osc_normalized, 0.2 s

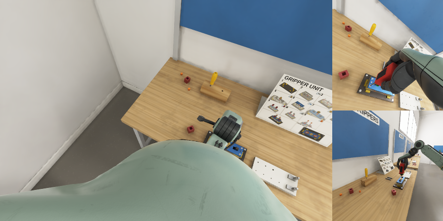R 473 -166 224, 1 -2 -100, 90 -44 2, 35, tips 16 26 148, 31 79 150, 9 82 150, -13 52 67. Base. Camera 93 17 942, 49 12 -86, 24 -97 0

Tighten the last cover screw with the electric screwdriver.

[-0.004, 0.004, -0.003, 0.000, 0.000, 0.000, 0.64, 0.000, 0.000, 0.000, 0.000, 0.000, 0.000, 0.000, 0.000, 0.000, 0.000, 0.000, 0.000, 0.000, 0.000, 0.000]
